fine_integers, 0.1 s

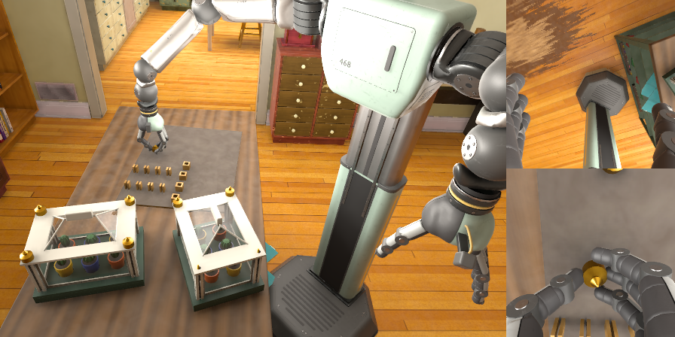R 418 -620 45, -1 1 -100, -81 59 2, 20, tips 0 -15 143, 23 10 144, 0 22 147, -23 10 144. L 449 381 378, -1 0 -100, 40 -92 -1, 126, tips 0 76 145, 23 -74 147, 0 -74 147, -23 -74 147. Base. Camera 931 440 847, -56 -56 -61, -74 67 6
41836,-61971,4487,14269,-27964,-264,1954,0,-1503,14349,2303,975,14440,0,2220,14712,-2303,991,14410,44851,38103,37780,-30703,-6467,96,12610,0,7574,14486,2303,-7408,14653,0,-7408,14653,-2303,-7408,14653,0,0,0

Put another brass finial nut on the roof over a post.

43154,-58452,7285,15930,-27035,-290,497,0,-747,14145,2303,963,14444,0,724,14312,-2303,1002,14400,44826,38131,37778,-30716,-6469,97,12610,0,7576,14485,2303,-7410,14652,0,-7410,14652,-2303,-7410,14652,5,-14,-2
